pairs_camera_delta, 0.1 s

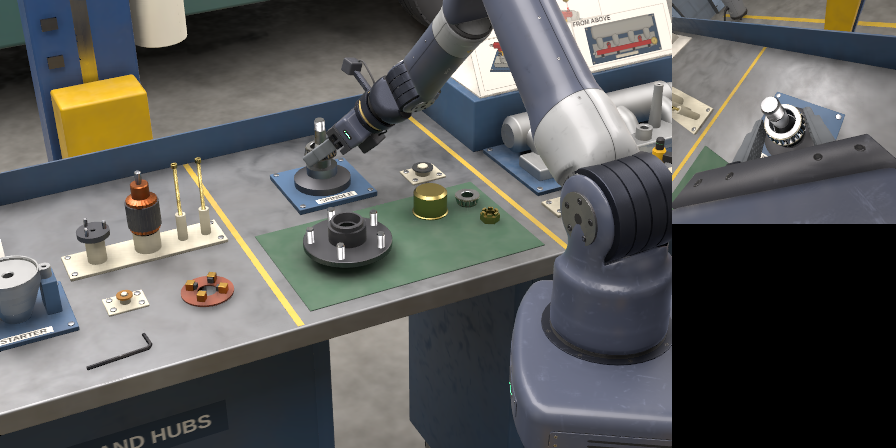R -25 -123 1869, -65 41 64, 46 -47 76, 55. Base. Camera 910, -4 -86 -51

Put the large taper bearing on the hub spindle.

position x=+1 y=+10 z=+6 rotation rx=+0.0 ry=+0.0 rz=+0.1 grip=-10
